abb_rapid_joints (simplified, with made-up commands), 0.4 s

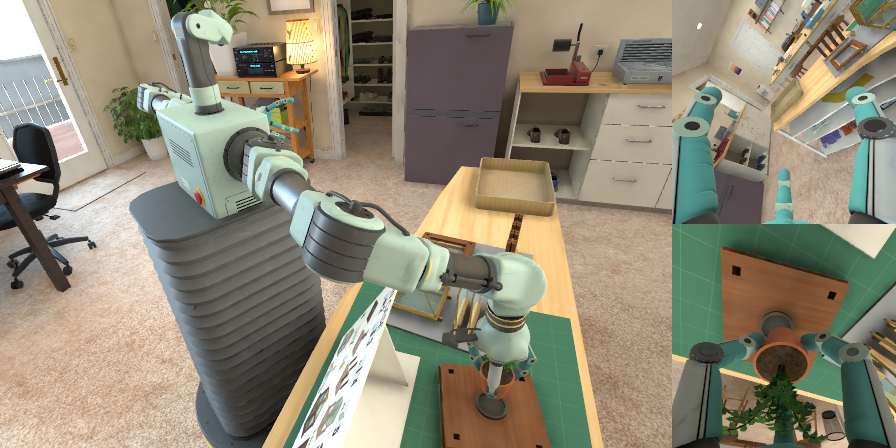R joints 73 108 -99 87 -103 73 112, 189 -704 110, 4 -2 -100, 91 41 3, 50, tips 0 -34 146, 26 15 146, -30 18 146. L joints 47 98 -68 117 2 41 123, 419 325 335, 57 -81 -13, -79 -50 -36, 142, tips 0 82 147, 71 -41 147, -71 -41 147. Torso joints 337. Base. Camera -286 -900 740, 50 69 -52, 78 -62 -7
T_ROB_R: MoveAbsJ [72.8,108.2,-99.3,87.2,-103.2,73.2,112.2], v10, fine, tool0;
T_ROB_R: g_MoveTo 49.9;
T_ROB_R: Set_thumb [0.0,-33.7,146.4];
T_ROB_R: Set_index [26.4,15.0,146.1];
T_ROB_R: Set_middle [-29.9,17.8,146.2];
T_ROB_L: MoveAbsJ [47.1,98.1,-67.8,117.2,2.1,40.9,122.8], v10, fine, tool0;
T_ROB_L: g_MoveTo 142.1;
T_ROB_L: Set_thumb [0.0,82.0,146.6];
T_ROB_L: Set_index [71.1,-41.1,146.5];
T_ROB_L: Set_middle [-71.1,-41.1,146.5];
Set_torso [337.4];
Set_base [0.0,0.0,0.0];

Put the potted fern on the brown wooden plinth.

T_ROB_R: MoveAbsJ [73.1,108.0,-101.9,86.1,-101.8,70.4,112.2], v40, fine, tool0;
T_ROB_R: g_MoveTo 35.0;
T_ROB_R: Set_thumb [0.0,-22.2,142.9];
T_ROB_R: Set_index [13.1,7.7,140.8];
T_ROB_R: Set_middle [-15.5,8.2,141.2];
Set_base [0.2,-0.1,0.0];
